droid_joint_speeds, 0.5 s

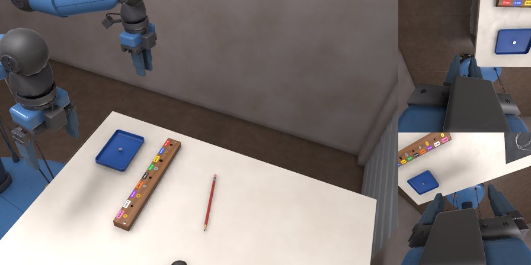R joints -15 28 86 0 -114 15, 569 -81 237, 0 0 -100, 0 -100 0, 94. L joints 14 5 104 2 -102 -13, 482 313 161, 14 1 -99, 2 -100 -1, 21. Torso joints 805. Camera 1080 -388 832, -35 61 -71, 84 54 6

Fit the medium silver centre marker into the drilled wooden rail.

[0.00, 0.00, 0.00, 0.00, 0.00, 0.00, 0.00, -0.52, -0.15, -0.14, -0.11, 0.65, 0.52, 0.77, 0.000]
